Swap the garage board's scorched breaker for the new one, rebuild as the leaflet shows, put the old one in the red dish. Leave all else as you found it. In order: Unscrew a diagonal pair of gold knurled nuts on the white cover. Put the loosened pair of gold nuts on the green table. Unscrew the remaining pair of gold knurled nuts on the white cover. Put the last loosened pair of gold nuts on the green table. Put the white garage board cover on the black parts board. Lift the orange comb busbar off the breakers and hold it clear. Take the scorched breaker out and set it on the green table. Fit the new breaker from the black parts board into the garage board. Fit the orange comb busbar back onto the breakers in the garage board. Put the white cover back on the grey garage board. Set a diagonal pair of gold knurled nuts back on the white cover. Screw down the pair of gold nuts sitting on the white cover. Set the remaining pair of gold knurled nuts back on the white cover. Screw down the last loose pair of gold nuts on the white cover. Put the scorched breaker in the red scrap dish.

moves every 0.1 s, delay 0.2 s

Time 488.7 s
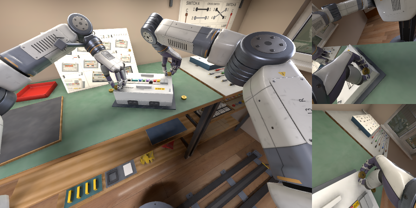C541 R516558384500600500584500554021t515528625i524565626m506563626r490540566l478539559e557520316 L455558350500600499406500535020t515472625i524438626m506437626r490460566l478461559e391535300 E498541

R500500501500464500500m500496497 L499500500501464500500t502482496i498506498
R500500500500450500500t500509497i499497499m500497498r500500497l501501497 L499500500501450500500t502486497i499505498r500500497l501500497e470493469
R500500500500444501500t500510497i500496499m500496498r500500497 L500500500500444500500i499506498r500500497
R500500500500444501500t500511497m500495498l501500498 L501500500500444500500t503485495i498508497m499508496l501500498e480482470
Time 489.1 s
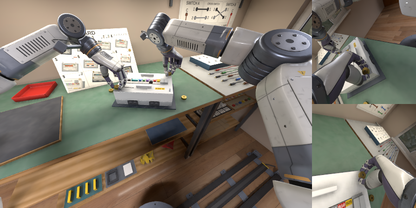C541 R516558384501600500558500581019t515529624i523564625m506563625r490540564l479539558e566519315 L455558350500600500400500498018t514470625i524437626m507437626r490460563l479461557e385535295 E498541

R500500501500446500500t500511497i499494498m500494498r500500497l500500498 L500500500500446499500t503483495r500500497l500500498e489475475
R500499500500449500500t501512497i499495498l500500498 L500499500500448499500m499508497r500500497l500500498
R500500500500449500500r500500497l500500498 L500499500500449499500i499508498l500500498
R500500500500449500500r500501497l500501498 L501500500500449500500r500499497l500499498e513472499
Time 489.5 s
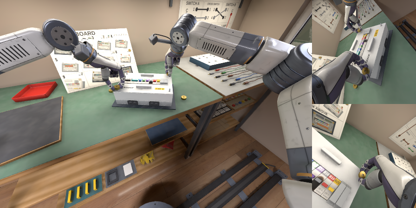C541 R516558384501600500484500599018t515530624i524564625m506563625r490540560l479540555e585525312 L455558350500600499430499428018t514470625i524437625m506437625r490460560l479461555e376528283 E498541

R499499500500448500500t500513496l500501498 L500500500500447500500
R499499500500448501500i499494498m500493497l500501498 L500499500500447500500
R499500500500447501500t501514496r500501499 L500500501500447500500r499499499l500499499e537469516
R499500500500451500500l500501499 L500500501500451501500
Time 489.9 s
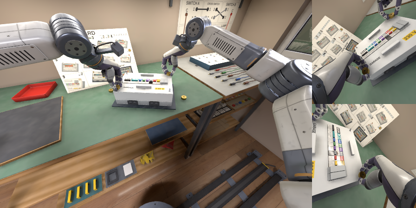C541 R516558384500600500417500556018t515530624i524564625m506563625r490541557l478541552e587536314 L455558350501600500505500400018t514470625i524438626m506437625r490459557l479460552e384514283 E498541

R499499500500457500500 L500499500499457501500e539474514
R499499500500461499500r499501499 L500499500499461500500r500498499l500499499
R499499499500471499500 L500499500500471500500e528486510
R499499498500485499500 L500500500500485501500
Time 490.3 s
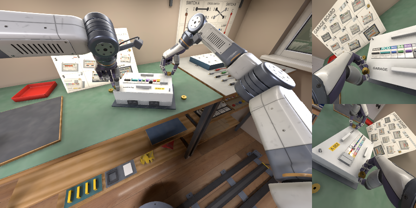C541 R516558384499600500400499502018t516530624i524564625m506563625r490542557l478542551e575538318 L455558350501600500558500418018t514470625i524438626m506438625r490458557l478459552e395505287 E498541

hold
hold
R499500500500500500500
hold
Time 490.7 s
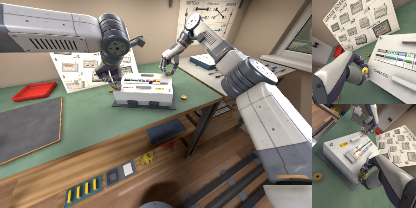C541 R516558384499600500402499482018t516530624i524563625m506562625r490542556l478542551e564536320 L455558350500600501573501431018t514470625i524438626m506438625r490457556l478458551e402502290 E498541

hold
Rt499515496
hold
R500499499500502499500t500508498i500497500m500497499 L500500500499502500500t502490498i499505499m500504499
R500499500500505498500t500501500i500499500m500499500 L500500500499505500500t500499500i500501500m500501500
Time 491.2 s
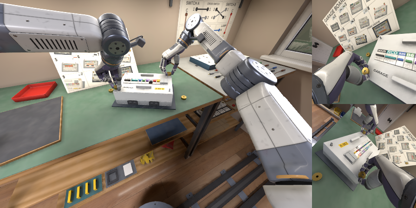C541 R516558384498600500402498482018t516530624i524563625m506562625r490542556l478542551e564536320 L455558350500600500573500431018t514470625i524438626m506438625r490457556l478458551e402502290 E498541

R500500500500514498500t501498500i500502500m500502500 L500500500500513499500t500502500i500498500m500498500
R500500500501528498500t501497500i500503500m500503500 L500500500500527499500t500504500i500496500m500496500
R501500500501540500500 L500500499500539500500t500504499i500494499m500495499r500501502l500501501e466515485
R500500499500547500500i500502500 L500500499500547500500m500495499r500502504l500502504
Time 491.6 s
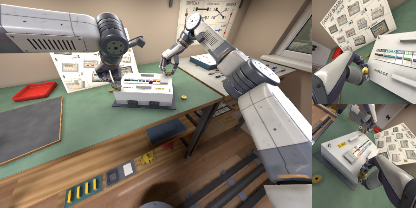C541 R516558384500600500400500496022t515527625i524564625m506564625r490542556l478542551e573538319 L455558350500600500563500422021t514472625i524436626m506436626r490457556l478458551e397504288 E498541

R500500499500551500500t500499500i499500500m500502500r500499502l500499501e538491484 L500500499500551500500t501501500i500498500m500498500r500503505l501503504
R499500500500553500500t499499500i499500500r500499504l501498503 L499501500500553499500t501499500r500502506l501501505
R499500500500553501500i500501500l501498506 L499500500500552499500i499501500r500500504e471530488
R499500500500552501500m500501500r500499506l500499504 L499500501500551499500r500499504l500500503
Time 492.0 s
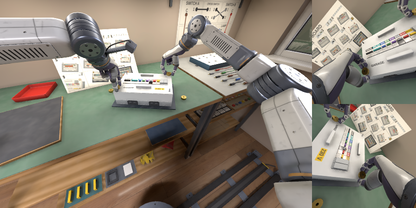C541 R516558384501600500414501551025t516526624i524567625m506566625r490542556l478542551e586537315 L456558350500600499510499400029t514476624i524431625m506431625r490459559l478460554e385512283 E498541

R500499500501552501500l500500502 L500500501500552499500r500500502e487533504
R500500500500552500500r500499505l500500502 L499501501500552499500r500500502l500500502
R499500500500552500500r500500502e469478504 L499501500500552500500
R499500501500553500500r500500502 L499500500501552500500r500500501l501500501
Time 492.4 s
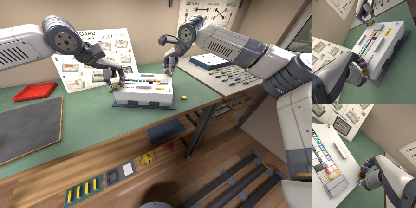C541 R516558384500600500481500598027t515526624i524568625m506568625r490540563l478540556e585527312 L456558350500600499432499426027t515474624i523432625m506432625r490459565l478461558e376528283 E498541

R500499500500553500500l501500501 L500500500501553499500
R500500500500554500500l501500501e449491508 L500500501500555499500
R500500500499555500500 L501501501500555500500
R499500500499542500500l500499501 L501500500500541500500
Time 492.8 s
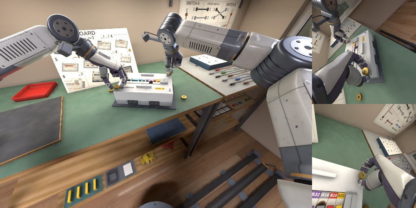C541 R516558384500600500553500585027t515526624i524568625m506568625r490540566l478540558e568521315 L455558350500600500400500492027t515474624i523432625m506432625r490459566l479461559e384534294 E498541

R499501499499520499500 L500500500500520500500
hold
hold
hold
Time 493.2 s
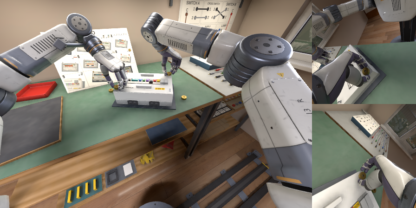C541 R516558384500600500586500552027t515525624i524568625m506568625r490540566l478539559e556521316 L455558350501600500408501538027t515474624i523432625m506432625r490459566l479461559e391536300 E498541

Rt500506500i500496500m500495500 Lt500495500i500504500m501505500
R500500500500499501500 L500501500500499501500
R500500500500497501500i500496500m500495500 L500500500500497501500i500505500m500505500e498496497
R501500500500495500500t500499500i500496500m500499500 L501500500500495500500t500501500i500505500m500506500
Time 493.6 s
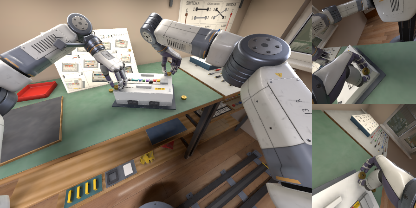C541 R516558384501600500586500552026t515526625i524567625m506567625r490540566l478539559e556521316 L455558350501600500408501538026t515474624i523433625m506432625r490459566l479461559e391536300 E498541

R500500500500489500500i500496500 L501500500500489500500t501497499i500501500m500502499
R500500500500481500500t500504499i499500500m500499499 L500501500500481500500t501490498i500502499m500503498r500500499l500500499
R500500500500464500500t500510498i499498499m500496499r500500499l501500499e537497494 L499500500500464500500t502483495i499504498m500504497r500500497l500500497e475496477
R500500500500450500500t501516496i499496498m500494498r500500497l501501497 L500500499500449500500t502483495i499506498m499506497
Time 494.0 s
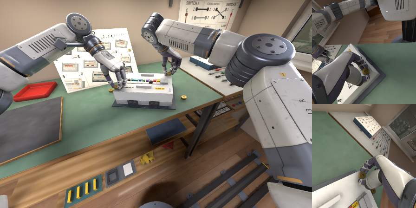C541 R516558384500600500579500561021t515527625i524563626m506564626r490540566l478539559e561521316 L456558350500600500404500527021t515473624i524437626m507437626r490459566l479461559e388535297 E498541

R501499499500443500500t501517495i499494498m500492497 L500499499501443500500i499507498m499507498r500500497
R501500500500444501500t500517495i499493498m500491497r500500497e548514492 L501499500501444500500i499508498m499508497r500500497l501499498e481484471
R501499500500446501500t499516495r500500497l501500498 L501499500500446500500l501499498
R501499500500446501500l500500498 L501499500500447499500t503485496r500500497l501499498e498475484
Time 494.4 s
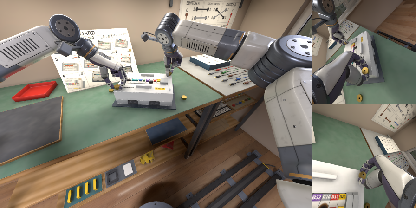C541 R516558384501600500521500598018t517530625i523563625m506564625r490540563l479540557e581524313 L455558350499600500409499459018t514470624i524437625m506437625r490459562l479461556e377530285 E498541

R501500501500447501500m499491496r500500497l500500498 L501500500500447499500l500500498
R501499501500447501500r500501497l500500498 L501499500500447500500r500499497l500500498
R501499501500447501500 L501499500500447501500
R501499501500447501500t498516495r500501497l500501498 L501499500500447501500r500499498l500499498e530468513
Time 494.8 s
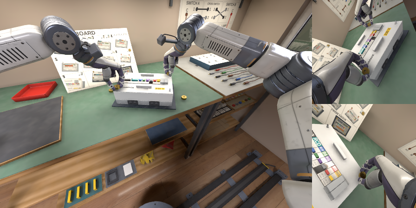C541 R516558384501600500449501586018t517530625i523563625m506563625r490540560l479540554e589533312 L455558350501600500461500408018t514470624i524437625m506437625r490459559l479460554e379520281 E498541

R501499501500448501500 L501499500500447501500
R500499501500453501500 L500499500500452501500r499499498
R500500501499459500500t497516495r500501499l500501499 L500499501500458501500e535479516
R500500501499462500500 L500499500499462500500
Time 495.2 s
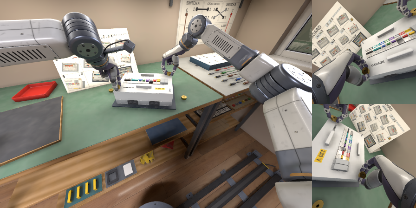C541 R516558384500600500404500529018t517530625i523563625m506563625r490541557l478541552e580539317 L455558350501600500534500406018t514470624i524437625m506437625r490458557l479459552e391509287 E498541

R500499501500472500500 L500499500499472500500
R500500501500486500500r500501499 L500500501499486501500
R500499500
hold
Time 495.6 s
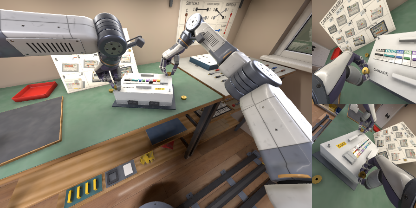C541 R516558384500600500401500486018t517530624i524563625m506563625r490542557l478542551e566537320 L455558350501600500570500429018t514470624i524437625m506437625r490458556l478459551e400505291 E498541

hold
R499500501499504500500t498511497i499495499m500494498 L500500500500503500500t502489497i499506498m500505498r500499500
R500500500499510500500t499503499i500498499m500498499 L500500500500509500500t501497499i500502499m500501499r500499500
R500500500500523500500t500499500i500501500m500501500 L500500500500523500500t500501500i500499500m500499500r500501500e481506490
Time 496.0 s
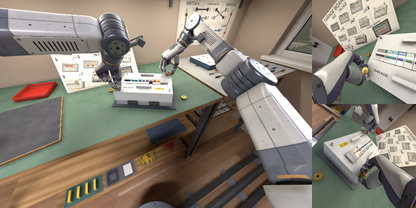C541 R516558384500600500402500482018t516530624i524563625m506563625r490543556l478542551e564536320 L455558350500600500573500431018t514470624i524437625m506437625r490458556l478459551e401505292 E498541

R500500500500537500500t500497500i500504500m500503500 L501500500500537500500t499503500i500496500m500496500r500501500
R500500500500546500500t501497500i500504500m500504500e548502486 L501499500500546499500t499503500m500496500
R499500500500551500500 L500500500500551499500i500497500e461525481
R499500499500554501500t500498500i500501500r500500501l500500501 L499500500500553500500i500498500r500500501l500500501
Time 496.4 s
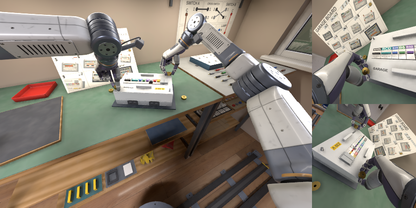C541 R516558384501600500402501521023t515528625i524566625m506566625r490543556l478542551e581539317 L455558350500600500541500409023t515473624i524435625m506434625r490458556l478459551e390510287 E498541

R499499499500554501500r500500503l501498503 L499500499500554500500r500500503
R500500500500553501500r500499503l501498505 L499501500500554499500t501500500r500501503l500502505
R499500500500552500500t499500500r500498506l500499503 L499501501500552499500m501499500r500501507l500501503
R499500500500552500500r500499504l500500502e481477501 L499500501500552499500i499500500e494530509
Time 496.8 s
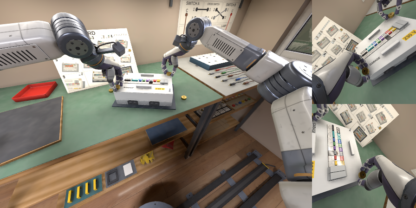C541 R516558384501600500443500582027t516525625i524568625m506568625r490542558l478540553e589532312 L455558350499600499467499405027t514474624i524432625m506433625r490458558l478459552e378522282 E498541

R499500500500552500500r500500504l500500502 L500500500500552499500l501501503
R500500501500553500500r500500502 L500501500500553499500r500500502
R499500501500554500500r500500502e455484507 L500501501500554500500r500500502l501501503
R499500500500555500500r500500502l500500502 L500500501500554500500
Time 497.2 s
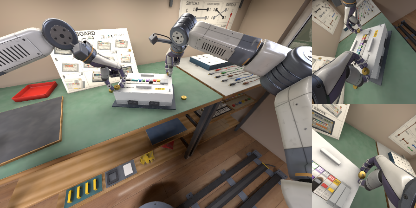C541 R516558384500600500504500600027t515525625i524568625m506568625r490541563l478540556e583526313 L455558350500600499417500444027t515474624i524432625m506432625r490460564l478460556e377531285 E498541

R500500500500555500500r500500502 L501500500501554500500l500500502e532505532
R500500499500545500500 L501500500501545500500
R499500499499524499500r500499501l501500501 L501500500500525500500
R499500499499508500500
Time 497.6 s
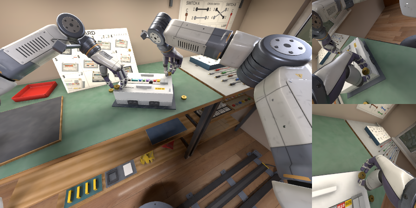C541 R516558384500600501573500569027t515525625i524568625m506568625r490541565l478540558e564521316 L455558350500600500401500517027t515474624i523432625m507432625r490460566l479461559e387536297 E498541

R500500499
hold
Rt500506500i500496500m500495500 Lt500496500i500504500m500504500
Ri500495500 L500500500500499500500t500495500
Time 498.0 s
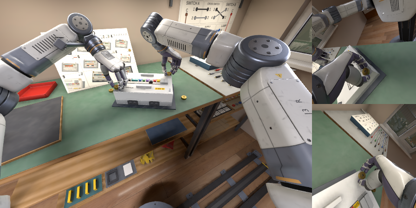C541 R516558384500600500586500551027t515525625i524568625m506568625r490540566l479540559e557522317 L456558350500600500408500538027t515474624i523432625m507432625r490460566l478461560e391536301 E498541

R500500500500499500500t500506500i500495500m500495500 Lt500501500i500505500m500504500
R500500500500497500500t500500499i500495500m500495500 L500500500500498500500t500501500i500505500m500504500
R500501500500495500500t500505498i500499499m500498499 L500500500500496500500i500505500m500504500
R500501500500490500500t501511497i499496499m500496498r500500498l500500499 L500500500500489500500i500505500m500505500
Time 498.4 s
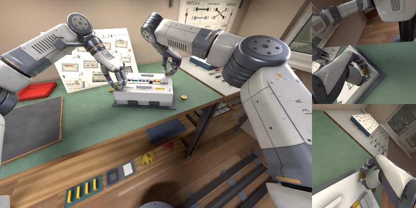C541 R516558384500600500585500552020t515529625i524564626m506564626r490540566l479540559e557522317 L456558350500600500407501537022t515473625i523437625m507436625r490460566l478461560e391536300 E498541

R499500500500482500500t501518495i499495498m500495497r500500497l500500497 L499500501500481500500t501494499i500502499m500501499
R500500500500466500500t501518495i499493498m500494497e535497495 L499500501500466501500t501487497i499504498m499503498r500500497l501499498e477495478
R501500500500450500500m500493497r500500497 L499501501500451501500t502482495i499506497m499506496
R501500500500444500500r500500497l501501498 L500500500501444500500t501485496i498507497r500500497l501500497
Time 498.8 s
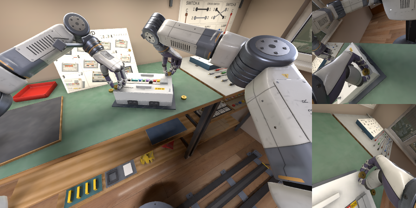C541 R516558384500600500573500568018t515530624i524563625m506563625r490540564l479540557e565521316 L456558350500600500402500518020t515473624i524439626m507437625r490460566l478461560e386536296 E498541

R500500501500444500500t501516496l501501498e547514492 L500500500501443499500i498509497m500508497r500500497l501500497e478485469
R500500501500445500500r500500497l500501498 L500499500500445499500
R500500500500447501500 L500499500500447500500t502486496r500500497l500500498
R500500500499448501500r500500497l500500498 L500500500500448500500r500500497l500500498e505475493
